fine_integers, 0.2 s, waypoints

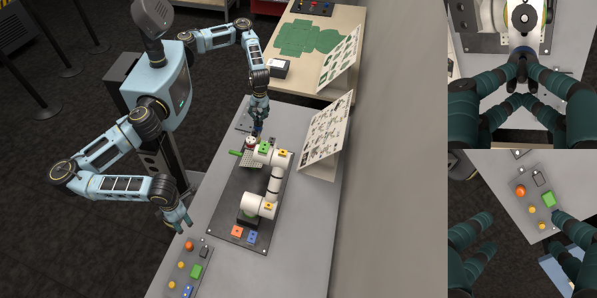R 220 -460 1075, 0 0 -100, 76 -64 0, 58, tips 18 -37 131, 19 37 131, -19 37 131, -19 -37 131. L 423 117 1025, 3 -1 -100, -99 16 -3, 6, tips 19 11 130, 19 -11 131, -19 -5 130, -19 5 130. Base. Camera 486 -736 1896, -17 58 -80, 98 21 -6
21983,-46022,107462,-28462,-13242,-78,5800,1847,-3716,13068,1857,3704,13061,-1857,3733,13054,-1857,-3707,13062,42278,11661,102458,-20251,23736,-404,553,1876,1054,13023,1857,-1119,13051,-1857,-519,12967,-1857,506,12959,0,0,0

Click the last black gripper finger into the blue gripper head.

21966,-46013,107469,-28474,-13247,-70,5805,1847,-3771,13067,1857,3709,13065,-1857,3815,13058,-1857,-3773,13063,42260,11641,102117,-20250,23738,-402,0,1875,-1221,11837,1857,2326,10676,-1857,2544,10687,-1857,-2552,10679,1,-1,0
